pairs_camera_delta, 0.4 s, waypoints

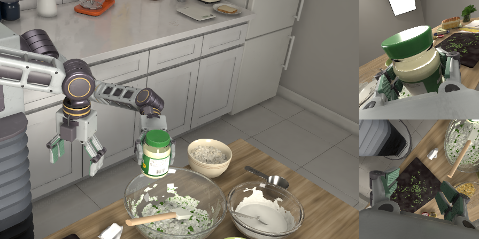R -255 105 1188, -12 84 53, 94 27 -22, 95. L -70 110 1422, 12 72 -68, -98 -2 -20, 81. Camera 1050, 11 -84 -53

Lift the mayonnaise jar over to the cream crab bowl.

R: position x=+58 y=-49 z=+32 rotation rx=+0.0 ry=-0.1 rz=-0.4 grip=-1 | L: position x=-66 y=+31 z=-66 rotation rx=-0.9 ry=+8.1 rz=+4.8 grip=-9
